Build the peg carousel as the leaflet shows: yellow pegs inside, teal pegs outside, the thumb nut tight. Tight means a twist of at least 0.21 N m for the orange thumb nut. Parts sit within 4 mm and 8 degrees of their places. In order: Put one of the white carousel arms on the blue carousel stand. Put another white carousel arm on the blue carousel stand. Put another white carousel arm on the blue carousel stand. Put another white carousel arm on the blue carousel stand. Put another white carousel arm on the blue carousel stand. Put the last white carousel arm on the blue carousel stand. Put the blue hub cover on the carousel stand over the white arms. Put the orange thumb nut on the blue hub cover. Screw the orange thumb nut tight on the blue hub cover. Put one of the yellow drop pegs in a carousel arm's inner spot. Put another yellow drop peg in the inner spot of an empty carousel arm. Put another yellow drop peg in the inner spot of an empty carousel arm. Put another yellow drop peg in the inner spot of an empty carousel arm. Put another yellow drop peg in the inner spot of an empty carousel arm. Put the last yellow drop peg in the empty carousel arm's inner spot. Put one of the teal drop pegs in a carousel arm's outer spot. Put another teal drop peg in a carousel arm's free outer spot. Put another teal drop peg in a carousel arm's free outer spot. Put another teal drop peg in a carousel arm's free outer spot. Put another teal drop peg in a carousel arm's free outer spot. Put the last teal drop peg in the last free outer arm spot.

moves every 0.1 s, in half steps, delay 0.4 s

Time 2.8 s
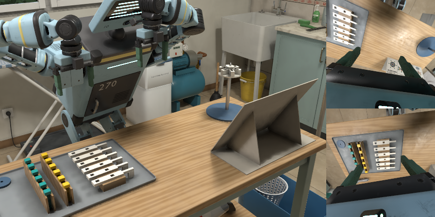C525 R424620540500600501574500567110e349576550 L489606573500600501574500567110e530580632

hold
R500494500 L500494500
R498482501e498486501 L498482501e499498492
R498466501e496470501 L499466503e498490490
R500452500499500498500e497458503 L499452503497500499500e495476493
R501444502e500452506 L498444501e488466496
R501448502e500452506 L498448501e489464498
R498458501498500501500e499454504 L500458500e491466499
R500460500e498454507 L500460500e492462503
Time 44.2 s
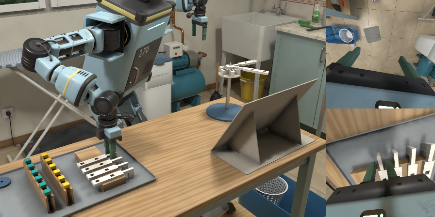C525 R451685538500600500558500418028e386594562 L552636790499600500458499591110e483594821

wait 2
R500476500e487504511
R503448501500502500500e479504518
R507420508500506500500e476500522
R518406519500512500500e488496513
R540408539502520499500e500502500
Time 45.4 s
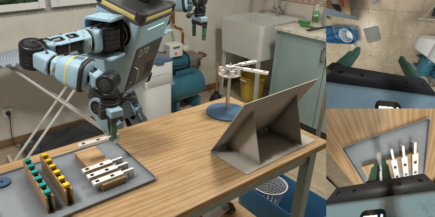C525 R459660545501600500545500411009e384595564 L552637790499600500458499591110e483594821

R585450580502542499500
R583450580502544499500
R583450580502544499500
R583450580502546499500e634474464
R585448580502548499500e640464476
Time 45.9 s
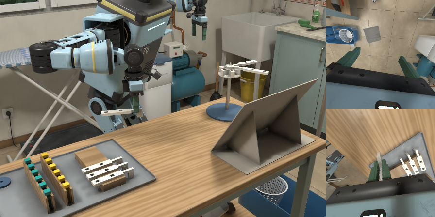C525 R480645566500600500512500401009e404594549 L552636790499600500458499591110e483594821

R584448578502548499500e640458491
R583450580503548501500
R583450580502550499500
R583454580502550499500
R583456582502548499500
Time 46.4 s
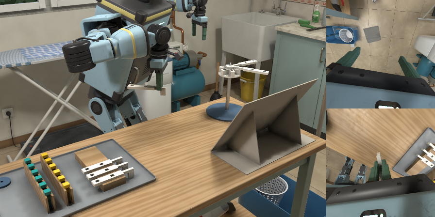C525 R502632587500600500470500405009e441587541 L552637790499600500458499591110e483594821

R586462583502548499500e615458552
R588470583502546499500e605460560
R589478585502544499500e600462570
R589484587500544500500
R589492587500542500500
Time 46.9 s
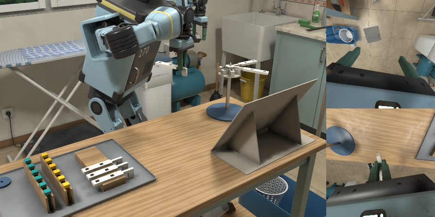C525 R522620607500600500434500425009e475575550 L552636790499600500458499591110e483594821

R591496586502540499500
R591500586501538497500
R590502584501534497500
R590504584499530498500
R587510579500526500500
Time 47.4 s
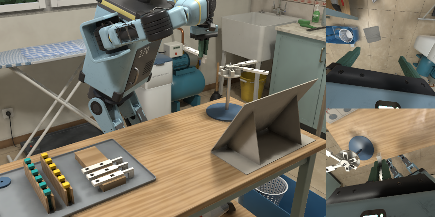C525 R549616633499600500408499460009e501568572 L552636790499600500458499591110e483594821

R570524564502520499500
R550536543501514497500
R527540520501508497500
R510536505
R501524497
